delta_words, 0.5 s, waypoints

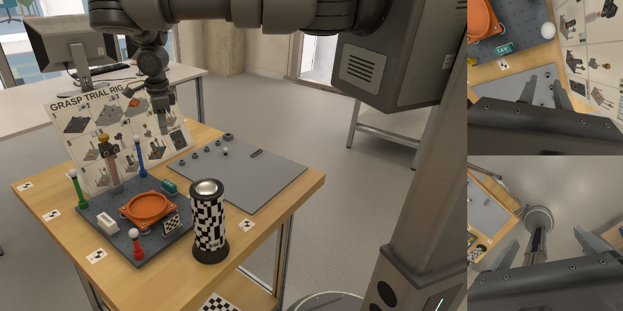R 500 111 986, 0 100 0, 94 0 34, 110. L -223 433 865, 0 100 0, -32 0 95, 33. Base. Camera 601, -1 53 85, 100 1 0

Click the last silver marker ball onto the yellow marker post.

R right 0 tipaway 0 L right 159 down 77 away 87 open 11 B500500500
